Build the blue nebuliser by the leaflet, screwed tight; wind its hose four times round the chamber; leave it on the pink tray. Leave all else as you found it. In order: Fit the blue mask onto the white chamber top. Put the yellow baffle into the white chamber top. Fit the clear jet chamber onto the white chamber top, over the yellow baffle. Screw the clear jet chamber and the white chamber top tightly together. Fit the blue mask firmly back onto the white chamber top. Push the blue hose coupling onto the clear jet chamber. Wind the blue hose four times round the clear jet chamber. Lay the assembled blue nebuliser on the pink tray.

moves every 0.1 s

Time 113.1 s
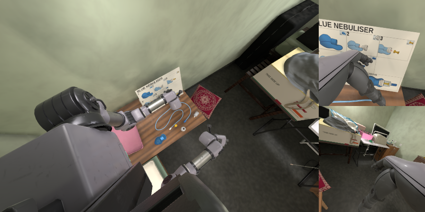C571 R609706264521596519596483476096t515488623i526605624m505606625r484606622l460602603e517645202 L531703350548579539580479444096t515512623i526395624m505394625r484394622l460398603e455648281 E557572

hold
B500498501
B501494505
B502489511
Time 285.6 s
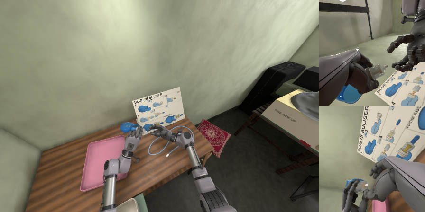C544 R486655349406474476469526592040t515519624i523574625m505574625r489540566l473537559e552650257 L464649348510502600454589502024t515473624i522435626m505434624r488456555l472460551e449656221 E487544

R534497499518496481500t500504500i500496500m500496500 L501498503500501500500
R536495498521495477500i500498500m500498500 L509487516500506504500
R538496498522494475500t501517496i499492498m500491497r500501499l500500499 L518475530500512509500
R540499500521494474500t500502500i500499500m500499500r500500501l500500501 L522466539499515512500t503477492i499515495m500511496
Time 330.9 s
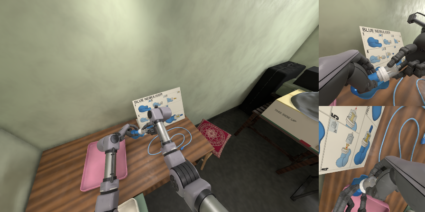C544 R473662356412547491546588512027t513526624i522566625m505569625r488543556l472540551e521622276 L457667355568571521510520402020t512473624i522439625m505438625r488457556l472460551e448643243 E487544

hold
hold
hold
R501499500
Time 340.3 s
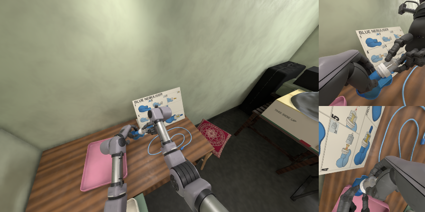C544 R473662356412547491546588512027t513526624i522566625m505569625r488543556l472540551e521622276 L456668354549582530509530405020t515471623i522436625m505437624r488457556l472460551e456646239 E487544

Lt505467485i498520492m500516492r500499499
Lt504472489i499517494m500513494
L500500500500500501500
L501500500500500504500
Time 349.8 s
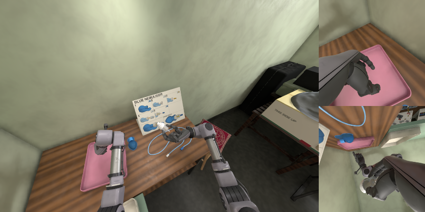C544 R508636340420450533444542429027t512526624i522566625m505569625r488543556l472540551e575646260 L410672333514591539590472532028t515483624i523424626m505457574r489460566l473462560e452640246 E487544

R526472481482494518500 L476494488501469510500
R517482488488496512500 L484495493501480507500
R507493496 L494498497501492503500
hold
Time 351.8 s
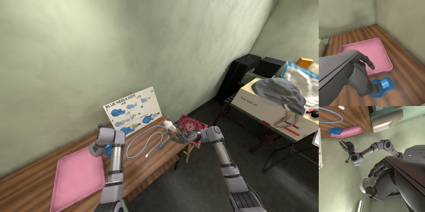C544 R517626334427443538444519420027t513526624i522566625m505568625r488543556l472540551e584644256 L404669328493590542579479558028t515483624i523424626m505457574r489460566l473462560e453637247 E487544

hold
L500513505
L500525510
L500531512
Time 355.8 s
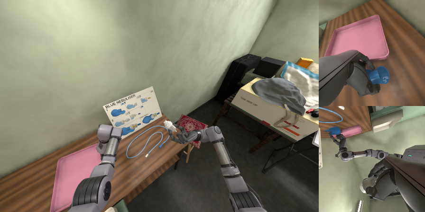C544 R517626334427443538444519420027t513526624i522566625m505569625r488543556l472540551e584644256 L404689337510593537564466569027t515483624i523425626m505457574r489460566l473462560e443616263 E487544

hold
Lt500496500i500505500
Lt500497500i500505500
Lt500497500i500505500
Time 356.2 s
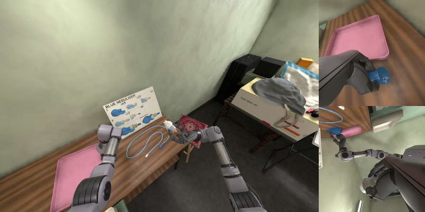C544 R517626334427443538444519420027t513526624i522566625m505569625r488543556l472540551e584644256 L404688337510593537564466569019t515478624i522432626m505457574r489460566l473462560e443616263 E487544

Lt500497500i500505500
Lt500496500i500505500
Lt500499500i500501500
Lt501490498i499511497m500500499r500500499l500500499
Lt502478494i498521492m500500497r500500497l500500497
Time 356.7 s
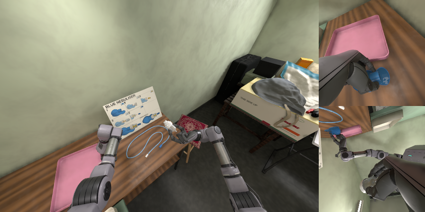C544 R517626334427443538444519420027t513526624i522566625m505569625r488543556l472540551e584644256 L404688337510593537564466569016t515476624i522434626m505457574r489460566l473462560e443616263 E487544

Lt503470489i498530486
Lm500500497r500500497l500500497
Lt504470489i498531485m500500497r500500497l500500498
Lt504471490m500500497l500500498
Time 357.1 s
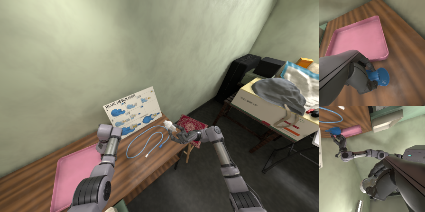C544 R517626334427443538444519420027t513526624i522566625m505569625r488543556l472540551e584644256 L404688338510593536564466569011t512473623i522438625m505456570r489460562l473462556e443616263 E487544

Lt506471490i498527488m500500497r500500497l500500498
Lm500500497l500500498
hold
Lt507470489m500500497r500499497l500499498
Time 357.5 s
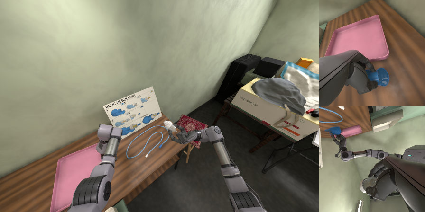C544 R517626334427443538444519420027t513526624i522566625m505569625r488543556l472540551e584644256 L404688337510593536564466569011t512473624i522439625m505456566r489460559l473462554e443616263 E487544

hold
L500501499
Lm500499498r500499499l500499499
hold
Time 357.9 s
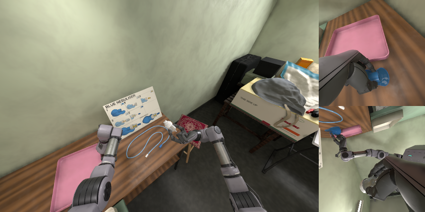C544 R517626334427443538444519420027t513526624i522566625m505569625r488543556l472540551e584644256 L404688337510593537564466569011t512474624i522439625m505456564r488458556l473461552e443617263 E487544

hold
L504489495
L508476489
L514470481
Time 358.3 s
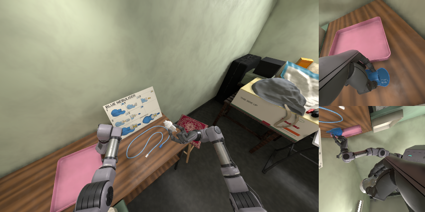C544 R517626334427443538444519420027t513526624i522566625m505569625r488543556l472540551e584644256 L406684335510593537564466569011t511473624i522438625m505455563r488458556l472460552e445623259 E487544

L518469476t509470489r500499499l500499499
L522471474500503498500
L524475476500507497500
L523485484501514494500
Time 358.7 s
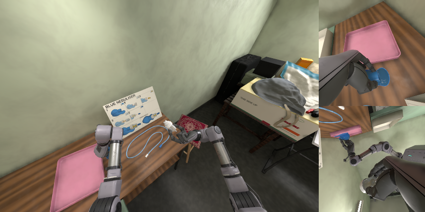C544 R517626334427443537444519420027t513526624i522566625m505569625r488543556l472540551e584644256 L414672325513592537566464566011t513473624i522438625m505455563r488457555l472459551e452634249 E487544

L521493494502520491500
L519500503503526488500
L518502509505530487500
L518503511507532488500
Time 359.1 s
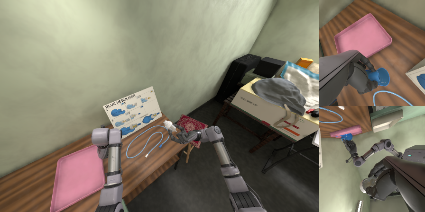C544 R517625334427443538444519420027t513526624i522566625m505569625r488543556l472540551e584644256 L423671325539586532578451539011t513473624i522438625m505455563r488457555l472459551e453638246 E487544

L518501510509533489500
L518499509510533490500
L518497508512532491500
L519495508513532492500
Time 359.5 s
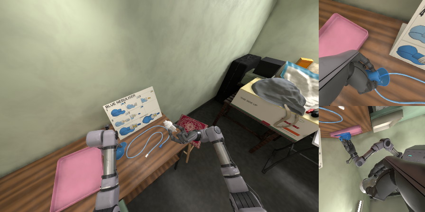C544 R517626334427443538444519420027t513526624i522566625m505569625r488543556l472540551e584644256 L432671329562576519578437494011t513473624i522438625m505455563r488457555l472459551e450640244 E487544

L519494507515532493500
L518493506517531494500
L517491505518530495500
L516489504519529496500
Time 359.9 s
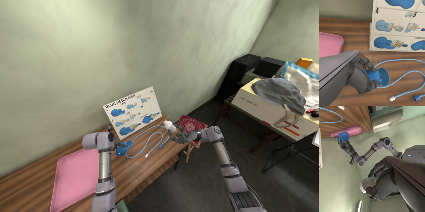C544 R517626334427443538444519420027t513526624i522566625m505569625r488543556l472540551e584644256 L440668331573568504560438448011t513473624i522438625m505455563r488457555l472459551e448642241 E487544

L516488504521529497500
L516488503522528498500
L516486502524527498500
L514485502525525499500
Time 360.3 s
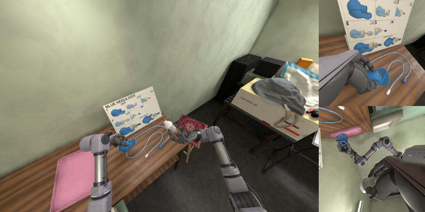C544 R517626334427443538444519420027t513526624i522566625m505569625r488543556l472540551e584644256 L447662332575566494530459414011t513473624i522438625m505455563r488457555l472459551e445643239 E487544

L514484501527524500500
L513483501528522501500
R499501499 L513482500529521501500t509470489i498527487
R489507491501501501500 L512481500529519502500
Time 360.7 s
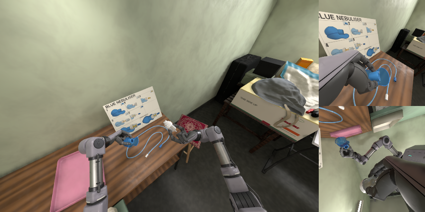C544 R517626334427443538444519420027t513526624i522566625m505569625r488543556l472540551e584644256 L452656332572569497499496400011t513473624i522438625m505455563r488457555l472459551e442645236 E487544

R476514481502501503500 L511480499530518502500
R469519474502501504500 L509480498531516502500
R468520473502501504500 L509479498532514502500
R469519475502501503500 L510478498533512503500
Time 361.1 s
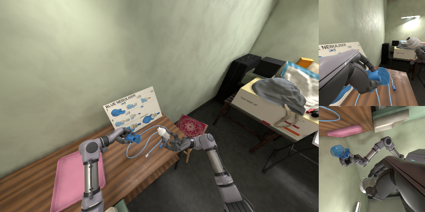C544 R506632325430438537441519421027t513526624i522566625m505569625r488543556l472540551e576651248 L456647332570571511475538411012t515473624i522438625m505455563r488457555l472459551e439647232 E487544

R469519475502501503500 L510476497534511503500
R469516478502501503500 L508475496534509503500
R471513481502501502500 L506474496534507502500
R475504489502501501500 L506473495535504502500
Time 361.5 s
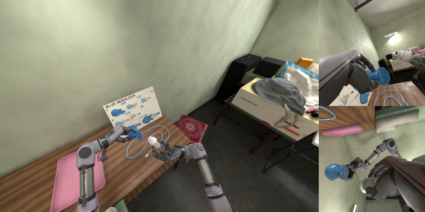C544 R493639316434434537439518423027t513526624i522566625m505569625r488543556l472540551e566656239 L460637332569563535462573443012t515473624i522438625m505455563r488457555l472459551e436649228 E487544

R479497497501500501500 L506471495535502502500
R481491504 L504471493536500502500t505470488
R482488508500500500500 L502469492536499501500
R483485509 L501469491535497500500
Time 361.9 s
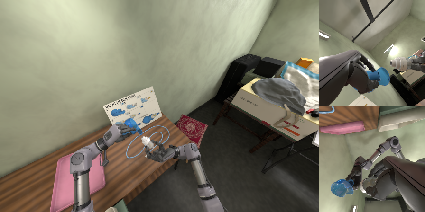C544 R485636316435433536439518423027t513526624i522566625m505569625r488543556l472540551e558656240 L462623330568541561459590485012t514473624i522438625m505455563r488457555l472459551e432650224 E487544

R484485509 L501470491533495500500
R490490507 L500480493522496500500
R495496503 L500491497510498500500
L500499500
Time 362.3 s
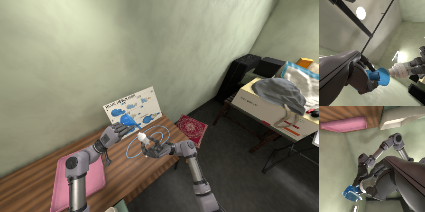C544 R481632319435433536439518423027t513526624i522566625m505569625r488543556l472540551e554655242 L461614328564519574459590512011t514473624i522438625m505455563r488457555l472459551e430651221 E487544

hold
R501500500 E501500
E515496
E540490
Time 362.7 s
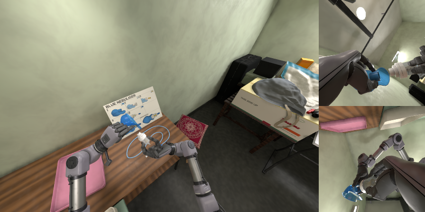C544 R481632319435433536438519423027t513526624i522566625m505569625r488543556l472540551e554655242 L462614328564519574459590512011t514473624i522438625m505455563r488457555l472459551e430651221 E488544

E565484
E574482
E558486
hold
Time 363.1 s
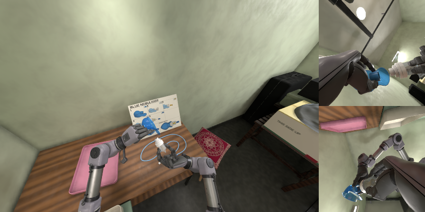C542 R506639320446433551421519441027t513526624i522566625m505569625r488543556l472540551e558662227 L490621333581519556463590522011t514473624i522438625m505455563r488457555l472459551e433658238 E503540

hold
hold
hold
hold
hold
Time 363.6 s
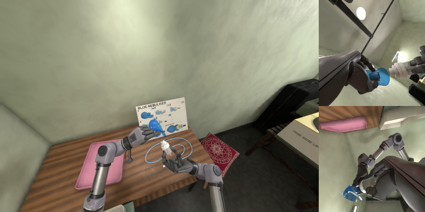C540 R511634319450433555417519447027t513526624i522566625m505569625r488543556l472540551e555657223 L495616334585519550465590525011t514473624i522438625m505455563r488457555l472459551e431653243 E506540

R497496504499500499500
R494492507498500499500
R492489509498500498500
R492490509498500498500
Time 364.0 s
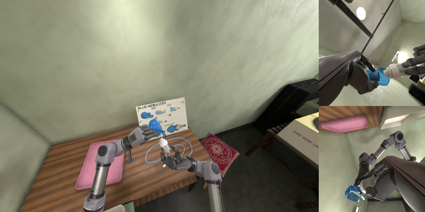C540 R508631322448436557418519447027t513526624i522566625m505569625r488543556l472540551e554656225 L495616334585519550465590525011t514473624i522438625m505455563r488457555l472459551e431653243 E506540

R495493506498501499500
hold
hold
hold
hold
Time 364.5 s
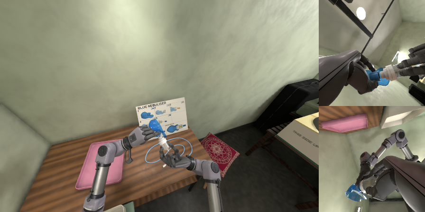C540 R507630323449437558417519447027t513526624i522566625m505569625r488543556l472540551e552656226 L495616334585519550465590525011t514473624i522438625m505455563r488457555l472459551e431653243 E506540

R499499500
R498498501
R498498502
R498498503
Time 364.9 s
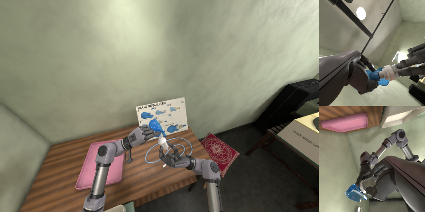C540 R507629324449437558417519447027t513526624i522566625m505569625r488543556l472540551e552656226 L495616334585519550465590525011t514473624i522438625m505455563r488457555l472459551e431653243 E506540

R498498502
R498498501
hold
hold
hold
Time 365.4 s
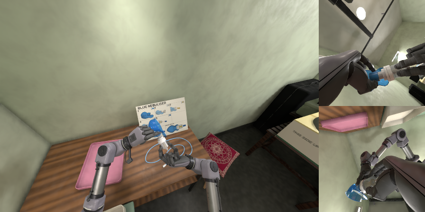C540 R506629324449437558417519447027t513526624i522566625m505569625r488543556l472540551e551656227 L495616334584519550465590525011t513473624i522438625m505455563r488457555l472459551e431653243 E506540

R502501499
R503503497
R502503497
hold
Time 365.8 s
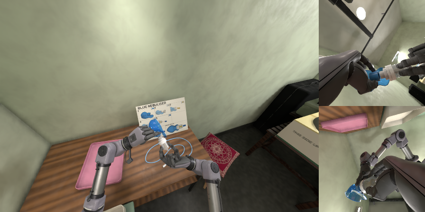C540 R507630323449437558417519447027t513526624i522566625m505569625r488543556l472540551e552656226 L495616334585519550465590525011t514473624i522438625m505455563r488457555l472459551e431653243 E506540

R498499501
R498498502
R498498502
R498498502
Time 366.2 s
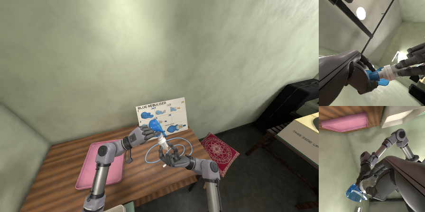C540 R506629324449437558417519447027t513526624i522566625m505569625r488543556l472540551e551656226 L495616334585519550465590525011t514473624i522438625m505455563r488457555l472459551e431653243 E506540

R498498502
hold
hold
hold
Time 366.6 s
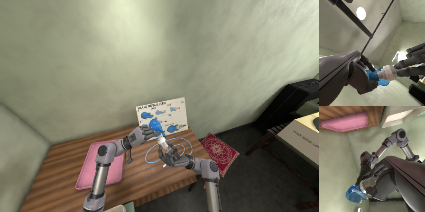C540 R506629324449437558417519447027t513526624i522566625m505569625r488543556l472540551e551656227 L495616334585519550465590525011t513473623i522438625m505455563r488457555l472459551e431653243 E506540

R502502498
R504503497
R503503497
R501501499
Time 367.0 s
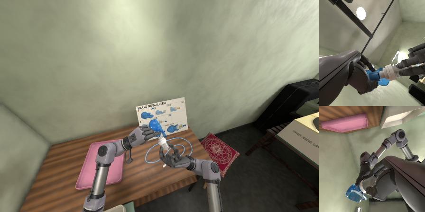C540 R507630323449437558417519447027t513526624i522566625m505569625r488543556l472540551e552656226 L495616334585519550465590525011t514473624i522438625m505455563r488457555l472459551e431653243 E506540

R498499501
R498498503
R498497503
R498497503
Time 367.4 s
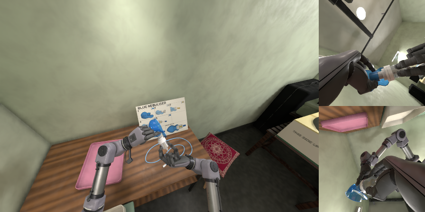C540 R506629324449437558417519447027t513526624i522566625m505569625r488543556l472540551e551656227 L495616334585519550465590525011t514473624i522438625m505455563r488457555l472459551e431653243 E506540

hold
hold
hold
R499499501 Lt507465486i497531484
R497498503 Lt508459480i497537478
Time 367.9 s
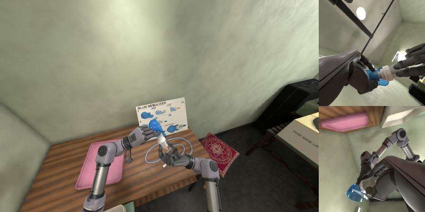C540 R506628325449437558417519447027t513526624i522566625m505569625r488543556l472540551e551655227 L495616334585519550465590525011t513473624i522438625m505455563r488457555l472459551e431653243 E506540

R497497504 Lt508458479i497538477
R497497503 Lt510458479
R498497502 Li497538476
R498497502 L501500499
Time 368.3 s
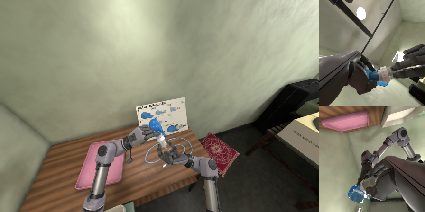C540 R505627326449437558417519447027t513526624i522566625m505569625r488543556l472540551e550655228 L495616334585519550465590525010t511471623i522438625m505455563r488457555l472459551e431653243 E506540

hold
hold
hold
R498498502 L501503499
R498497503 L502503498
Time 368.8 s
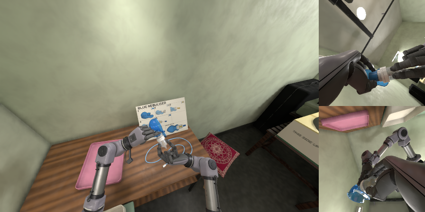C540 R505627326449437558417519447027t513526624i522566625m505569625r488543556l472540551e550655229 L495616334584519550465590525010t511471623i522438625m505455563r488457555l472459551e432653243 E506540

R497495503 L502504497
R497494503 L503504497
R497494504 L503505497500501500500t514460480i497540476
R497494504 L503505497
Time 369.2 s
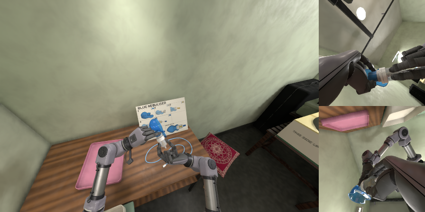C540 R504627326449437558417518447027t513526624i522566625m505568624r488543556l472540551e549655229 L496616333584518550466591525009t509470622i522437625m505455563r488457555l472459551e432653243 E506540

hold
Rm500478491
R496493504
Lt516460480i497540475
Rt507542480i498477491 L503505498
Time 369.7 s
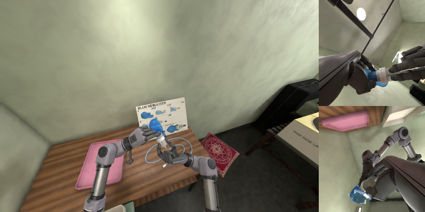C540 R504627326449437558417519447027t513526624i522566625m505568624r488543556l472540551e549655229 L496616333585518550466590525009t509470622i522437625m505455563r488457555l472459551e432653243 E506540

Lt511461481i497540476
R496492504 L503506497
L503506497
hold
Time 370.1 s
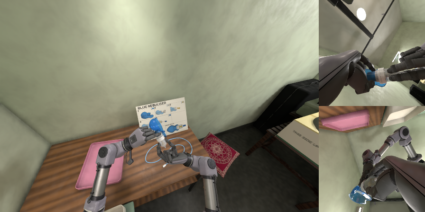C540 R504627327449437558417518447027t513526624i522566625m505568624r488543556l472540551e549654229 L496617333585518550466591525007t505468622i522437625m505455563r488457555l472459551e432654242 E506540

R499495502 L501503500
R500496500 L500502501
R501498499 L499500503
R501499498 L498500503t515464482i497541474
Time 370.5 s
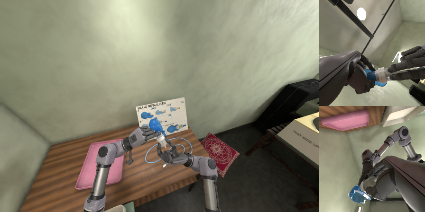C540 R504627326449437558417518447027t513526624i522566625m505569625r488543556l472540551e549655229 L496616333585518550466591525008t507468622i522436625m505455563r488457555l472459551e432653243 E506540

R501500499
L499500501
hold
hold
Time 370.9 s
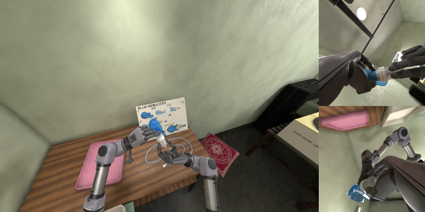C540 R504627326449437558417518447027t513526624i522566625m505569625r488543556l472540551e549655229 L496616334585519550466591525009t509469622i522436625m505455563r488457555l472459551e431653243 E506540

R501501499 L500499501
R501502498
hold
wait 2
L500500500
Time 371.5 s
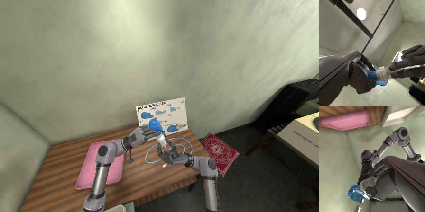C540 R505627326449437558417518447027t513526624i522566625m505569625r488543556l472540551e550655229 L496616334585519549466591525009t510470623i522436625m505455563r488457555l472459551e432653243 E506540

L501500499t508471489i497533484
L501500499t503489497i499512496
Lt501500500i500499500
Lt501500500
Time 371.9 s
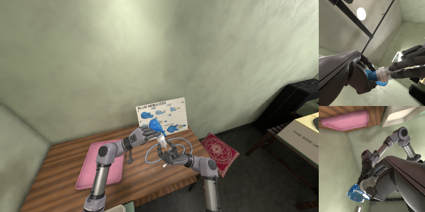C540 R505627326449437558417518447027t513526624i522566625m505569625r488543556l472540551e550655229 L496617334585519550466591525011t509472623i522436625m505455563r488457555l472459551e432653243 E506540

Li500499500
L500500500t500499499i500499500
Lt500501499i500497500
Lt502507500i501493500m500501503r500502502l500501502
Lt504512501i501490500m500501507r500502504l501502505
